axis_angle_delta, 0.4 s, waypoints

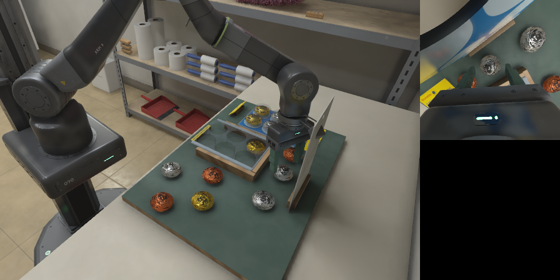R 623 326 67, 12 -5 -99, -39 -92 0, 69. Base. Camera 798 -210 573, -49 60 -64, 76 65 3

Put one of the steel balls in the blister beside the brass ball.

position: -0.1 0.0 -2.9
base: 0.0 0.0 0.0
